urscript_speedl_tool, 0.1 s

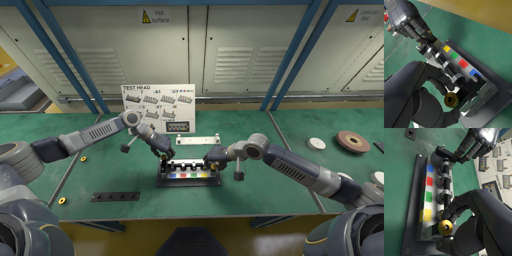R 100 590 283, 2 100 0, -92 2 39, 31, tips 14 23 124, 23 69 125, 7 69 125, -10 41 61, -21 40 55. L -134 590 336, -1 100 0, -98 -1 21, 31, tips 15 -24 124, 24 -70 125, 6 -70 125, -10 -42 63, -21 -40 57. Base. Camera 710, 0 75 66, 100 0 0

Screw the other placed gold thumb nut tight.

speedl(in_tool([0.001, 0.008, -0.004, -0.06, 0.01, -1.44]), a=5) # right
rq_move(172) # right
set_thumb([0.000, 0.000, 0.000]) # right
set_index([0.000, 0.006, 0.010]) # right
set_middle([0.000, 0.000, 0.000]) # right
set_ring([0.001, 0.001, 0.010]) # right
set_little([-0.005, 0.000, 0.011]) # right
speedl(in_tool([0.001, 0.001, -0.005, 0.05, 0.06, -1.45]), a=5) # left
rq_move(171) # left
set_thumb([0.000, 0.000, 0.000]) # left
set_index([0.000, 0.000, 0.000]) # left
set_middle([0.000, 0.000, 0.000]) # left
set_ring([0.000, 0.000, 0.000]) # left
set_little([-0.004, -0.001, 0.012]) # left
set_base([0.000, 0.000, 0.00])
